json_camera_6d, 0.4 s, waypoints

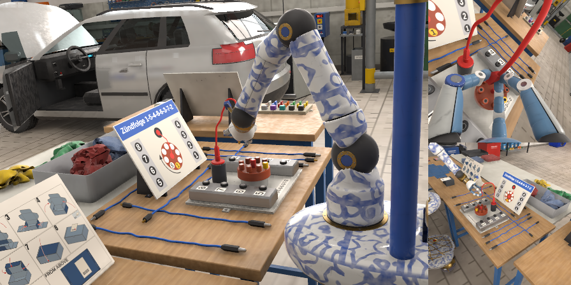R 99 -28 1603, 5 20 98, 100 -8 -3, 8, tips 0 -26 145, 4 1 146, -6 1 146. Base. Camera 1496, -9 -95 -30
{"arm": {"position": [0.099, -0.028, 1.603], "rotation": [-0.067, -0.976, 0.207, 0.997, -0.075, -0.035], "gripper": 0.008, "thumb": [0.000, -0.026, 0.145], "index": [0.004, 0.001, 0.146], "middle": [-0.006, 0.001, 0.146]}, "base": [0.000, 0.000, 0.000]}

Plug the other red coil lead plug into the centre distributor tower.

{"arm": {"position": [0.149, 0.012, 1.634], "rotation": [-0.100, -0.980, 0.170, 0.993, -0.109, -0.045], "gripper": 0.023, "thumb": [0.000, -0.004, 0.135], "index": [-0.025, -0.014, 0.121], "middle": [0.023, -0.013, 0.122]}, "base": [0.000, 0.000, 0.000]}
